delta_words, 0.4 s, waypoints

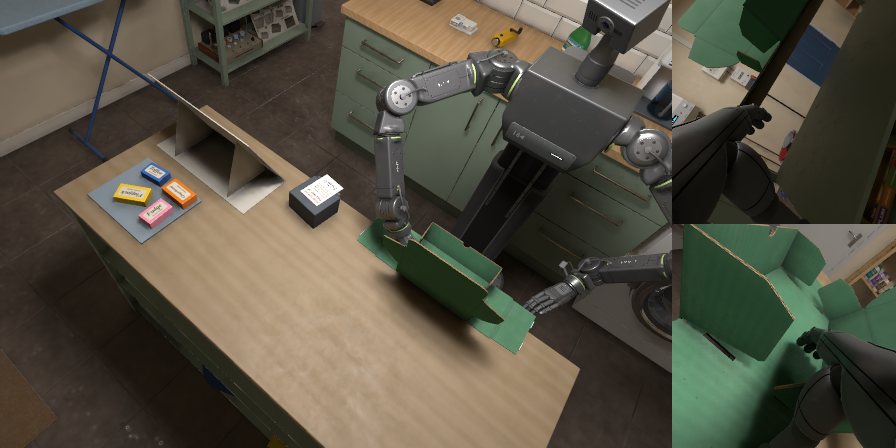R 345 1072 660, 0 100 -5, 79 -3 -62, 81, tips 13 -31 88, 17 110 90, 3 111 91, -11 110 88, -26 104 71. L 772 1151 556, -30 89 -36, 87 41 28, 81, tips 13 31 89, 18 -110 90, 3 -111 91, -11 -111 88, -26 -105 71. Base. Camera 1918, 9 81 58, 99 -12 0

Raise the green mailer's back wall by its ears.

R right 2 down 10 away 3 tipaway 1 tipright 1t501497497i500500500m500500500r500500500l500501498 L left 1 tipaway 0t499500500m500500500l500499499
